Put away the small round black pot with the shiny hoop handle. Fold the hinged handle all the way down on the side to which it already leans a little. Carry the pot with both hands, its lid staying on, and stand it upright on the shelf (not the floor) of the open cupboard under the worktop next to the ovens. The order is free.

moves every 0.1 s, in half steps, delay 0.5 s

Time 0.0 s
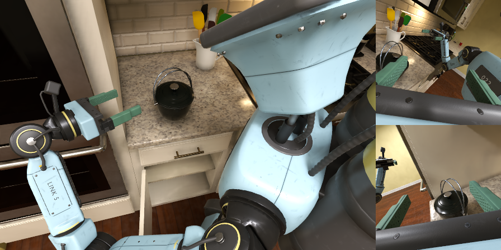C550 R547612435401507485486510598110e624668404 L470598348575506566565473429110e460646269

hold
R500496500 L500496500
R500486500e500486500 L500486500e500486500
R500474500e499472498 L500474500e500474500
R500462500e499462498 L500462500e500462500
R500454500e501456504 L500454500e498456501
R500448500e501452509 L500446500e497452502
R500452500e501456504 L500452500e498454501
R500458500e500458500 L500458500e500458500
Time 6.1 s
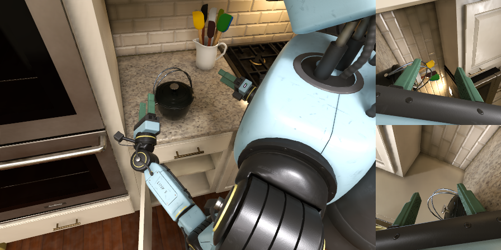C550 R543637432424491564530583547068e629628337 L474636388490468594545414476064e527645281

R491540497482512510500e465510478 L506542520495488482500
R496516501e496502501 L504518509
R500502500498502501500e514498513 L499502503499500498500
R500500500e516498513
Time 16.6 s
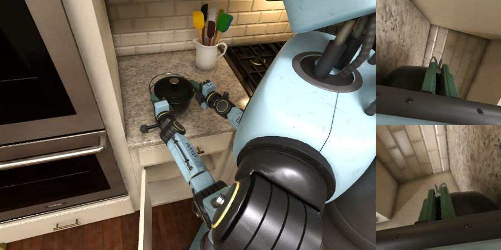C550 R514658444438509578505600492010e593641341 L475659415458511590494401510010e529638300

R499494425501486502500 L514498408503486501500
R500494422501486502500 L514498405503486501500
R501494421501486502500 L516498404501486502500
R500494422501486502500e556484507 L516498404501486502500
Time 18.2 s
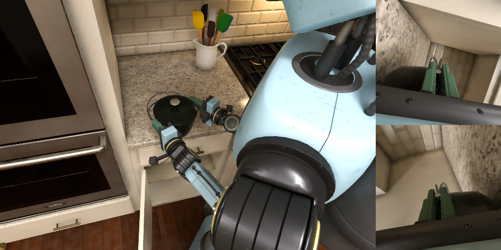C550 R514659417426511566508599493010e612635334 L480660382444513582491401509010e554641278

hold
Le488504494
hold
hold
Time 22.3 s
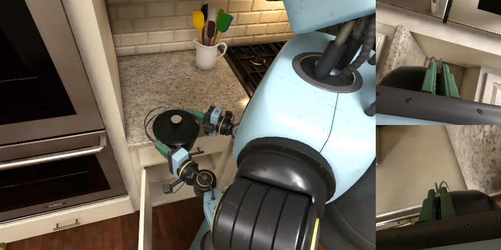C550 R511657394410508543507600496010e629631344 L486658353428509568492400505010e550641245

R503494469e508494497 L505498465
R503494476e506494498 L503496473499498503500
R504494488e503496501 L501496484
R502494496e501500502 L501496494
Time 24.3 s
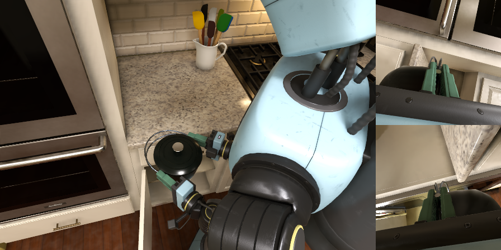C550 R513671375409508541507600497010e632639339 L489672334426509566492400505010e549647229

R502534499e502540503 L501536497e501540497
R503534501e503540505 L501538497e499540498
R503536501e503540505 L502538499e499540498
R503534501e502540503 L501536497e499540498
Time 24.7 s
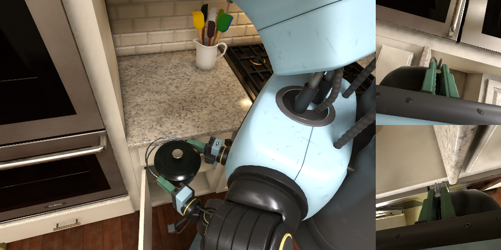C550 R513679376409507540507600497010e631647339 L489680334425509566492400505010e549656229

R502532499e504540502 L499534498e502540499
R502534499e502540503 L499536498e500540500
R502534499e502540503 L501536497e499540498
R501534502e503540505 L502536499e502540499
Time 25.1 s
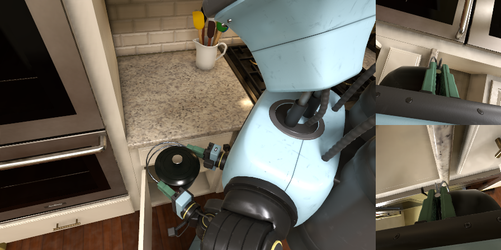C550 R513689375409507540507600497010e631656339 L489690334425509566492400505010e549665229

R501532502e502540503 L502536499e502540499
R503532501e504540502 L502536499e499540498
R502536499e502540503 L501538497e499540498
R502534499e501540502 L499534498e502540499
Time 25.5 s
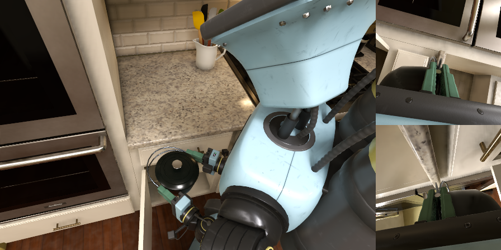C550 R513698375409507540507600497010e631665339 L489699334425509566492400505010e548673229

R501536502e502540503 L499538498e500540500
R503534501e502540503 L502538499e499540498
R503534501e503540505 L501536497e499540498
R502532499e502540503 L501534497e502540499
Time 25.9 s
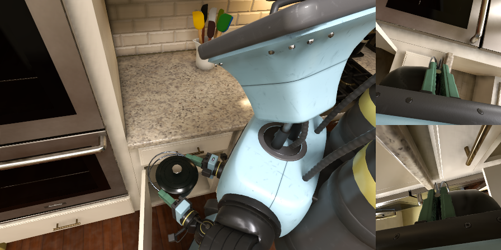C550 R513707375409507540507600497010e631674339 L489708334426509566492400505010e549682229

R500532500e502540503 L499534498e502540499
R501536502e502540503 L499538498e500540500
R501536502e502540503 L502538499e500540500
R503532501e504540502 L502536499e501540497
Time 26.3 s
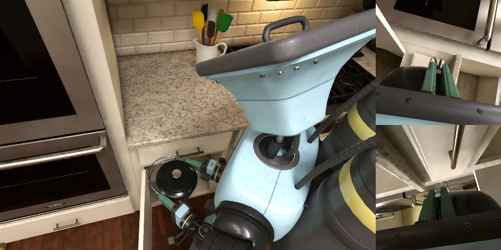C550 R513716375409507540507600497010e631683339 L489717334426509566492400505010e548691229

R503532501e504540502 L501534497e501540497
R502536499e502542503 L501538497e499540498
R500536500e501542504 L499538498e499540498
R501534502e502540503 L500538500e500540500
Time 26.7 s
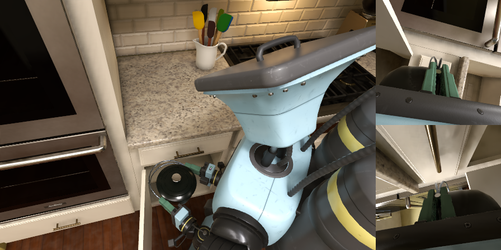C550 R513723375409508540507600497010e631692339 L489725334425509566492400505010e549700229

R501534502e502540503 L500536500e502540499
R502532499e504540502 L501534497e502540499
R502532499e504540502 L501534497e502540499
R502536499e502542503 L501538497e499540498
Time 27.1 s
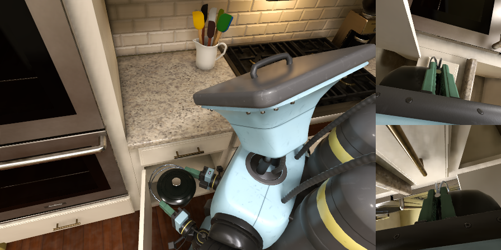C550 R513732375409508540507600497010e631701339 L489733334426509566492400505010e548709229

R501538502e502542506 L500540500e500542500
R501534502e502542503 L500536500e500540500
R501534502e502540503 L500536500e500540500
R502532499e502540503 L501534497e502538499
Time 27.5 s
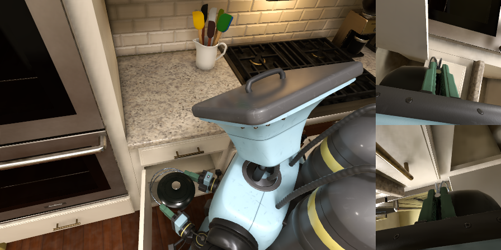C550 R513742375409508540507600497010e631709339 L489743334426509566492400505010e549718229

R500528500e503538501 L501530497e503538498
R500522500e504536495 L501524497e506538498
R501514502e502526496 L500518500e504530499
R501508502e501518502 L500510500e500518500
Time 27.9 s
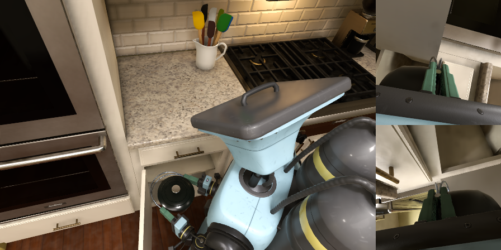C550 R513751375409508540507600497010e631718339 L489752334426509566492400505010e549727229

Re502508506 L499502498e497508499
Re501504504
Re501500504
R503496501e501500504
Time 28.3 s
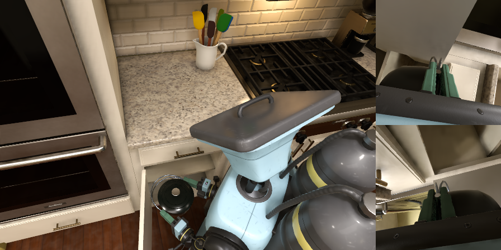C550 R513756375409508540507600497010e632726338 L489758334426509566492400505010e550734229

Re501500504
Re501502504
Re501502504
Re501502504
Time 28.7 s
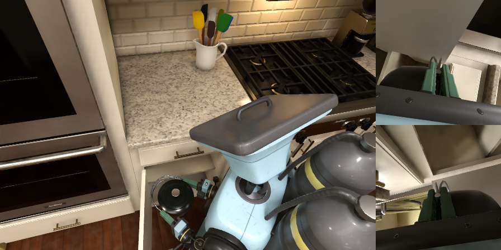C550 R513757375409508540507600497010e632727338 L489758334426509566492400505010e549735229

R500498500e501504504 L499500498
R501510502e501514502 L499512498e500514500
R501526502e501530502 L502528499e502530499
R501540502e502542506 L502542499e500542500
R500548500e501546509 L499550498e494544499
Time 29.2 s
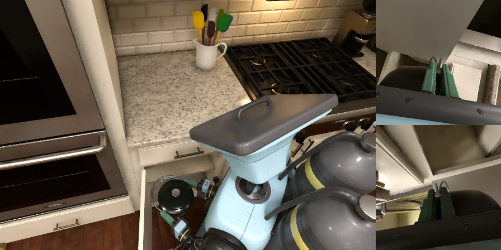C550 R513757375409507540507600497010e632727338 L489758334426509566492400505010e549735229

R500542500e502544506 L499544498e494542499
R502536499e502542503 L501540497e499540498
R503534501e504540502 L502538499e502540499
R501534502e502540503 L502536499e502540499
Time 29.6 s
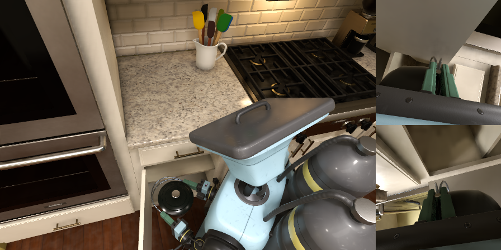C550 R513763375409508540507600497010e632733339 L489765334426509566492400505010e549741229

R501534502e502540503 L500536500e500540500
R500530500e503538501 L499532498e502540499
R500520500e504534495 L499522498e508536497
Re503520498 Le504522499
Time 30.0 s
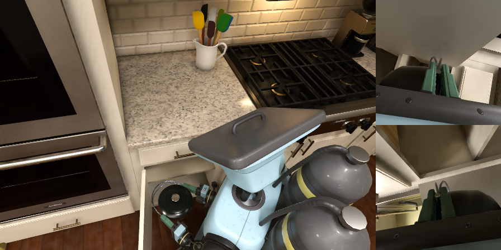C550 R513774375409508540507600497010e631742339 L489775334426509566492400505010e549750229

Re502506503
Re502500506
hold
hold
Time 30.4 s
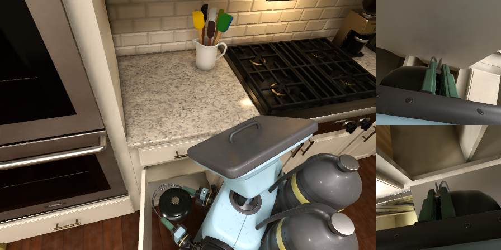C550 R513781375409508540507600497010e631750338 L489782334426509566492400505010e549759229

R505498521499504503500e499502506 L499500523500504500500
R507500541499508503500e496506508 L496502547500506500500
R508500560499510503500e494510512 L493502568501510502500
R509502569499512503500e490512514 L493502578501512502500
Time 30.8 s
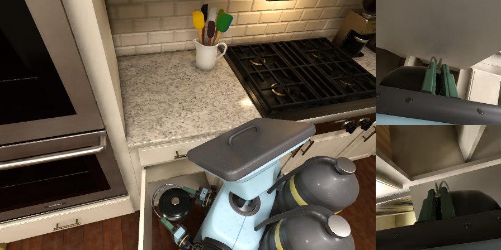C550 R513781375409508540507600497010e632751338 L489782334426509566492400505010e549759229

R510504574499512503500e487514514 L493502585501512502500
R509504576499512503500e485516513 L491502586501512502500
R506504576498514501500e480518509 L490502587501512502500
R505502577499516503500e474518508 L490502587501512502500
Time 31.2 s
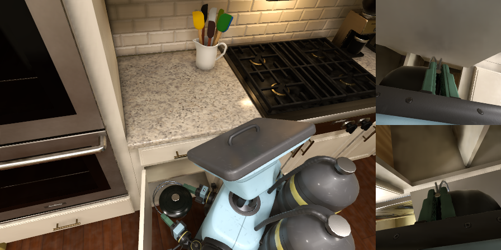C550 R514782383411508544507600496010e631752340 L488783343429510569492400505010e548763236

R503504578501516502500e469520507 L490502587501512502500
R502504577501516502500e464520508 L490502587500512500500
R499504576499516503500e460522508 L490502587500512500500
R496504576499514503500e457522512 L489502586501512502500
